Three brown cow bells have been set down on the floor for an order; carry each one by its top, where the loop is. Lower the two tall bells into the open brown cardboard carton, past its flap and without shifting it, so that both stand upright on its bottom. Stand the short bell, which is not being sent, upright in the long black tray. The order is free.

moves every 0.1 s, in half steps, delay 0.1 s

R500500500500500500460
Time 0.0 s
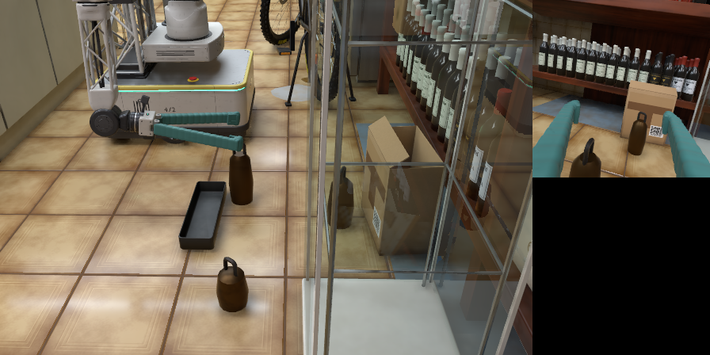C531 R479672614599515507508494401190e381531637

R500488490493502506460
R500472473484506512460
R500464459476508520500
R502468450473508525460
R502476446474508527460
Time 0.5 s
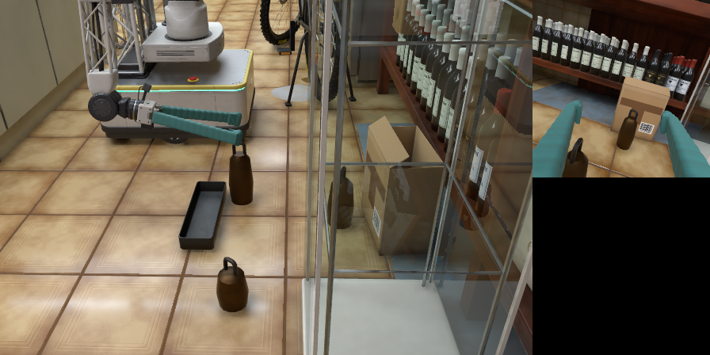C531 R479666605596529498505478403169e385514644

R501484444474508527460
R501494444472506527460
R502500446472506529460
R500506447474506531460
R500510447474506531460
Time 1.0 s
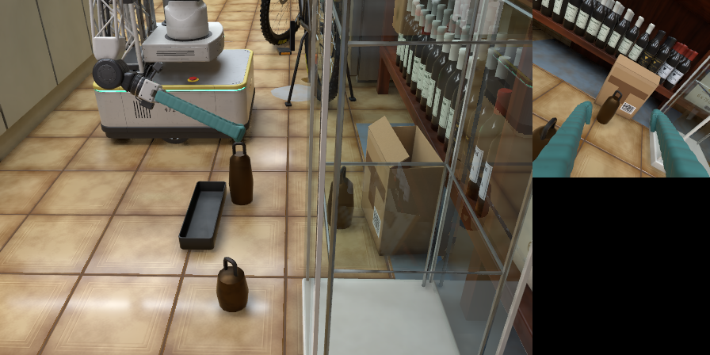C531 R480665592587548485508458410129e395495653

R500514449475504533460
R500516449477502532460
R502518450477502534460
R501522451479502534464
R501520452480500536500
